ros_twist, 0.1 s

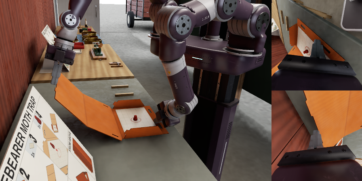R 566 -248 201, 34 2 -94, -78 56 -28, 0. L 232 -28 17, -20 -69 -69, 19 66 -72, 0. Base. Camera 890 527 498, -63 -67 -38, -74 67 4

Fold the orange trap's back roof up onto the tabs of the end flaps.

right_twist: {linear: {x: -0.145, y: 0.082, z: 0.135}, angular: {x: -0.21, y: 0.53, z: -0.09}}
right_gripper: {position: 0.000}
left_twist: {linear: {x: 0.000, y: 0.000, z: 0.000}, angular: {x: 0.00, y: 0.00, z: 0.00}}
left_gripper: {position: 0.000}
cmd_vel: {linear: {x: 0.000, y: 0.000}, angular: {z: 0.00}}
